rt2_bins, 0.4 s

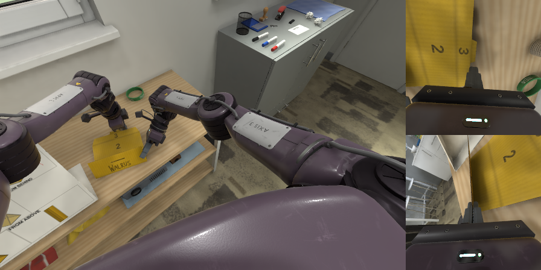R 508 83 27, -42 71 -57, 81 0 -59, 1. L 675 134 35, 18 0 -98, 98 0 18, 0. Base. Camera 124 -26 649, 51 -21 -83, -37 -93 0

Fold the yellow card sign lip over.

0 128 128 128 128 128 128 255 112 128 159 128 122 129 254 128 128 128
